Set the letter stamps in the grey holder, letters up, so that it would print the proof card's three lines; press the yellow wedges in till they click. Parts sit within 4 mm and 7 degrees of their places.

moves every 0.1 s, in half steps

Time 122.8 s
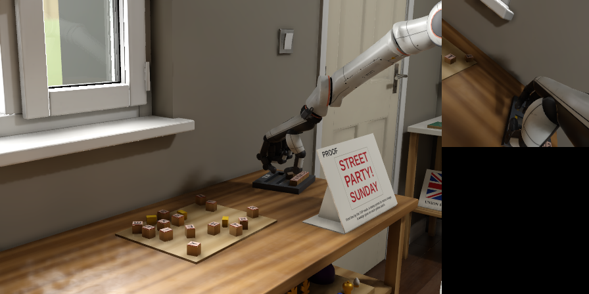C512 R546603624499600498419501559012t525543654i525591656m509562605r486557593l470555585e628494535

R459496389501514499500
R462496398501512499500
R464498405500512500500
R465498412500512500500
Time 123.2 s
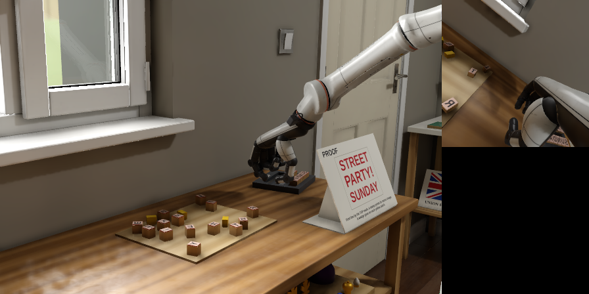C512 R538603602500600499426500567012t525543654i525591656m509562605r486557594l470555585e630488522

R465498412500512500500
R467498413500510500500
R467502413499510499500
R465502409499512499500
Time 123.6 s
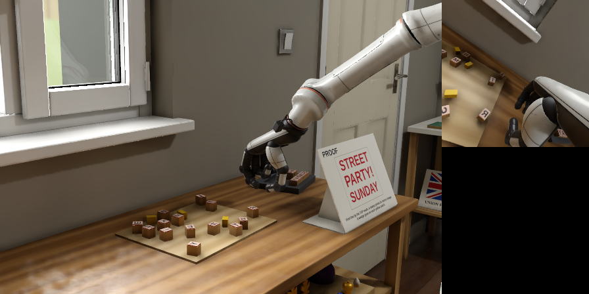C512 R530603583500600500432500573012t525543654i525591656m509562605r486557594l470555585e630486514

R467506416500510500500
R473510427500508500500
R482516450
R492520473
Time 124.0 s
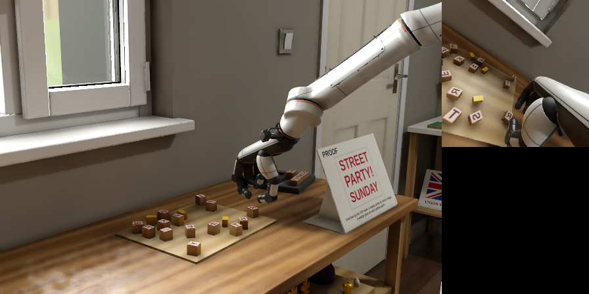C512 R524606569500600501436500577012t525543654i525591656m509562605r486557594l470555585e629486510

R498514490499502501500
R501504499499502501500
hold
R501500501
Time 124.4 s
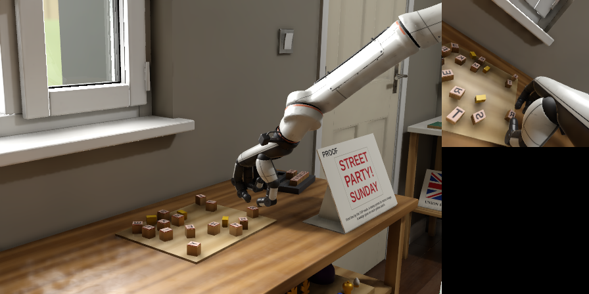C512 R524607569500600500436500577012t525543654i525591656m509562605r486557594l470555585e628486510

hold
R501504501
R499512504499500501500
R497518503
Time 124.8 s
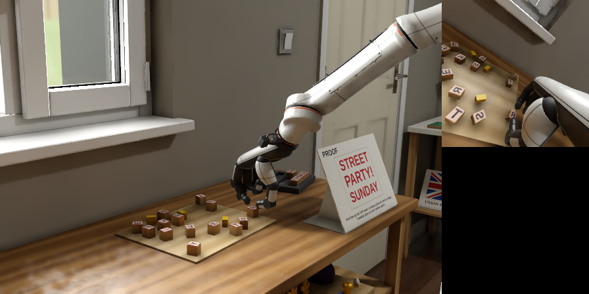C512 R524609569500600499436500577012t525543654i525591656m509562605r486557594l470555585e627487510

R499516501
R501508499
R503502500
hold
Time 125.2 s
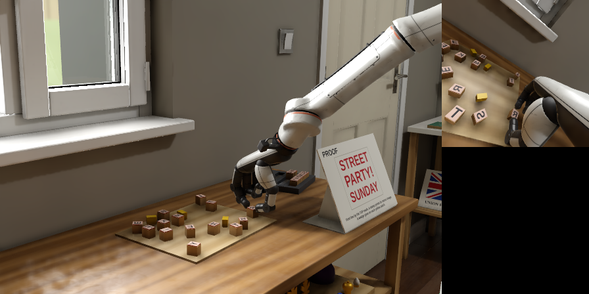C512 R524611569499600499436500577012t525543654i525591656m509562605r486557594l470555585e625487511

Rt500501500
Rt500505500i500495500
hold
hold
Rt500502500i501495500
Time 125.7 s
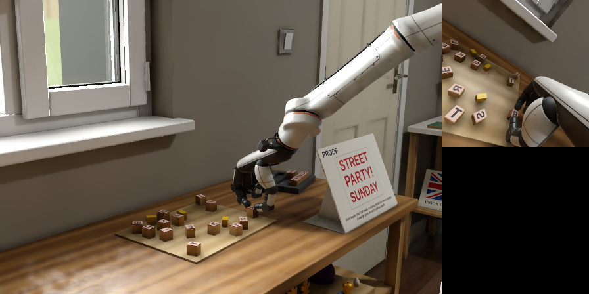C512 R524611569499600500436500577007t525547654i525587657m509562605r486557594l470555585e625487511

Rt500500499i500497499l500500499
Rt500505497i501494496m500500496r500500496l501501497
Rt501510495i502490494l501501496
Rm500500495r500500496l501501496
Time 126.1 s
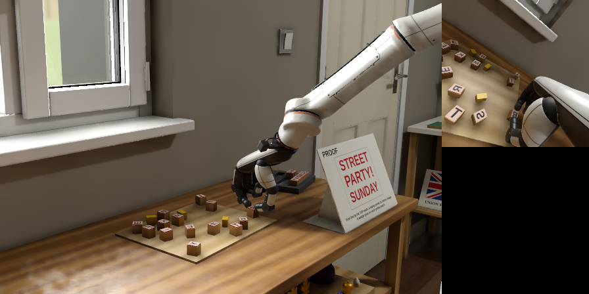C512 R524611569499600500436500577007t525546654i525585656m509562602r486557591l470556582e625487511

R501492499t501512495i502489495m500500495r500500496l501501496
R501484499r500500496
R501468501i501489496m500500496r500501496l500501497
R501456501m500500496r500501496l500501497
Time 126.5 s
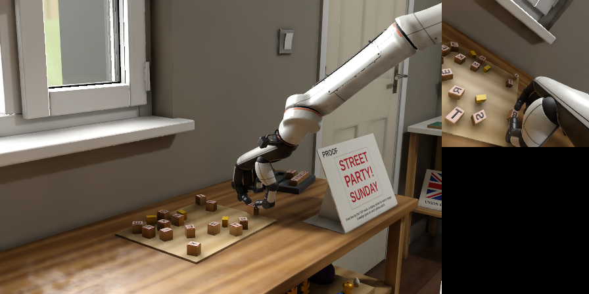C512 R524608569499600500436500577007t525546654i525585656m509562597r486557586l470557578e627487510

R501462501
R501482499m500500496r499501496l500501497
Rm500501496l500501497
hold
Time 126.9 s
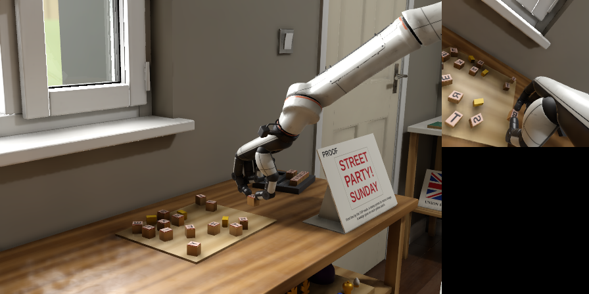C512 R524603569499600500436500577007t524546654i525585657m509563591r486559581l469559574e629486509

Rm500501498r500502498
hold
R501500501
R503500503
hold
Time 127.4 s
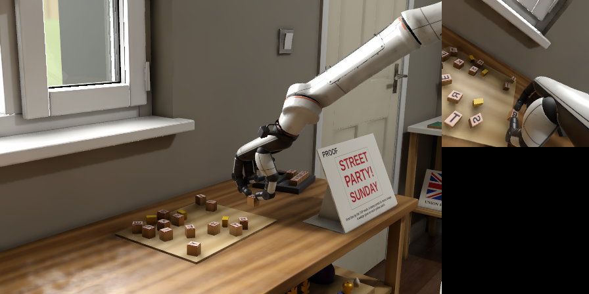C512 R524603570499600499436500577007t524546654i525585657m509564589r486560580l469559573e629486509

hold
R503496503
R507490513
R511484527499498499500
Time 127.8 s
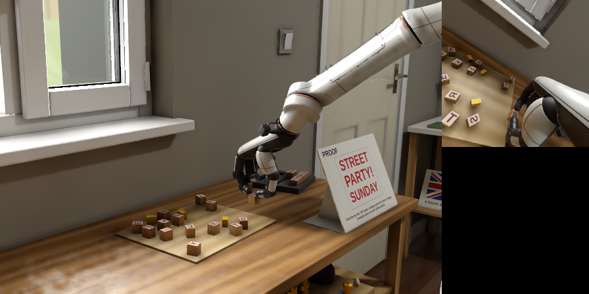C512 R524602571499600499436500577007t524546654i525585657m509564589r486560580l469559573e629486510

R520484549499494499500
R529488571497490497500
R535492585496488499500
R536494592496488499500
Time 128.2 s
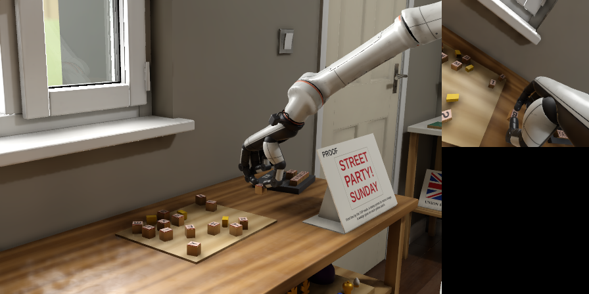C512 R531600587501600497430503572007t524546654i525585657m509564589r486560580l469559573e630486514

R541498597497488497500
R539498598497486497500
R541498599497484497500
R542498606498484496500
